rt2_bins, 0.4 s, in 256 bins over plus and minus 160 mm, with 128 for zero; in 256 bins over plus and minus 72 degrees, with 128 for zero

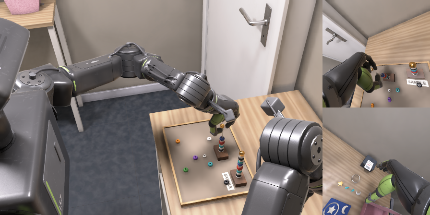R 573 -194 304, 0 0 -100, 100 0 0, 96, tips 15 -12 123, 21 106 124, 4 106 125, -13 107 122, -28 104 102. L 524 188 113, 0 0 -100, -87 -49 0, 8, tips 18 -27 107, 19 -57 108, 6 -44 64, -10 -41 58, -22 -41 53. Base. Camera 271 -485 853, 9 73 -67, 98 -17 -5

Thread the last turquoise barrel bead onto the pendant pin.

0 128 128 128 128 128 128 0 128 128 128 128 128 128 128 128 128 128 128 128 128 128 128 106 109 152 125 126 163 216 128 127 127 127 122 128 128 129 135 128 128 131 128 129 132 128 128 128
